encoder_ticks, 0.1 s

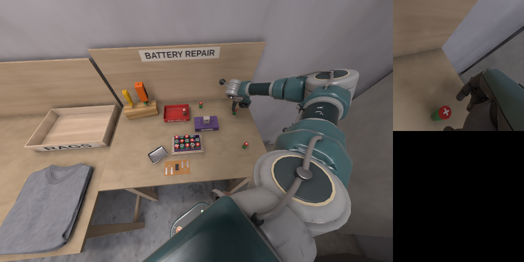R joints 76 79 -106 88 -130 72 -64, 434 -575 64, 0 0 -100, -1 -100 0, 29, tips 15 17 124, 15 77 125, 7 44 74, -10 40 66, -21 40 59. Torso joints 808. Base. Head -35 56. Camera 110 -47 657, 46 -31 -83, -57 -82 0
2913,2942,840,3044,567,2870,1323,29,15,17,124,15,77,125,7,44,74,-10,40,66,-21,40,59,808,0,0,2048,1654,2686

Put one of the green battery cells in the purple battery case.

2895,2915,836,3011,569,2850,1334,28,15,17,124,15,76,125,6,43,73,-10,40,66,-21,40,59,808,0,0,2048,1656,2686
